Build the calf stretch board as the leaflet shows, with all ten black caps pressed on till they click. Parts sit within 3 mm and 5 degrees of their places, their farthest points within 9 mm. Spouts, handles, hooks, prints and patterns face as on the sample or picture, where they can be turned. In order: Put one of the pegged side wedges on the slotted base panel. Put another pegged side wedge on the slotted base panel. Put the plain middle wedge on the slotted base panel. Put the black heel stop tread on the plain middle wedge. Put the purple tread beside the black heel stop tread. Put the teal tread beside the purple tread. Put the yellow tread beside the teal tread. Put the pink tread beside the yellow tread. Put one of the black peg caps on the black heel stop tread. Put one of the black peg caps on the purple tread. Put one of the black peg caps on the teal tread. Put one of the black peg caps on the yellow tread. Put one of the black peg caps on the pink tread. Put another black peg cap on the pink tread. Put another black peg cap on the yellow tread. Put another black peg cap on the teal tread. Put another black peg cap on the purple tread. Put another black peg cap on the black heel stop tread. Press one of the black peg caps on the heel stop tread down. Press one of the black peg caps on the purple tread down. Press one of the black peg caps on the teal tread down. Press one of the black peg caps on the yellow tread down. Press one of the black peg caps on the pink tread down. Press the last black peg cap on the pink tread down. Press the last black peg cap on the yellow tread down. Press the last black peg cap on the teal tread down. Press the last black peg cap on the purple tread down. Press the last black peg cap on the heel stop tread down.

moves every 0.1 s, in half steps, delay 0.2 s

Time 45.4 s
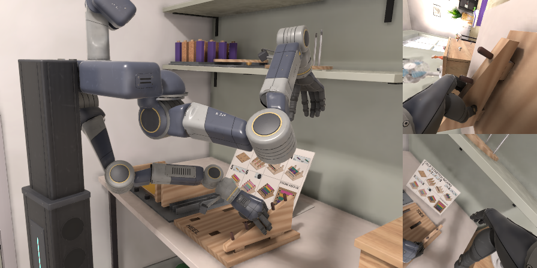C512 R576539498499600500566500575096t515488623i521606624m504606625r487607622l472604602e539539424 L555635507559577524450511586014t515469624i524440626m506439625r490456556l478458551e439593505

Lt500503499i500496499m500496499
Lt500505500i500493500m500494500r500501502l500501501
L495498497r500503507l501503503
L495492497t500502500r500502505l501502505
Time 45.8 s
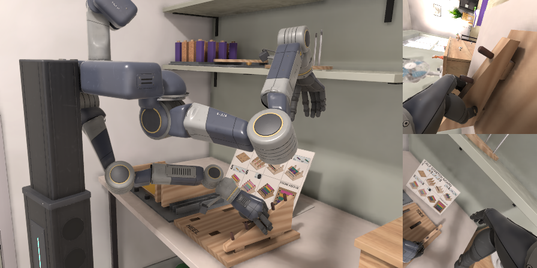C512 R576539498499600500566501575096t515488623i521606624m504606625r487607622l472604602e539539424 L555635507559577525449512586020t515472624i525437626m506436625r490456556l478458551e438593505

L496474498i499499499r500503507l500501503
L496456498r500502507l500500502
L497446501r500500504l500500502
L497446501r500499501e507484486
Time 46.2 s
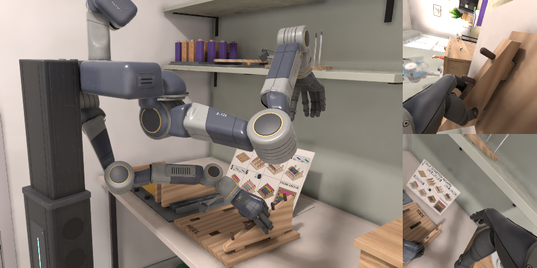C512 R576539498499600500566501575096t515488623i521606624m504606625r487607622l472604602e539539424 L555633507559577525450511586029t515475624i524431626m506431625r490459563l479461555e438593505

L497446501e510482485
L497450501l500500502e509486487
L497470501
L497490501
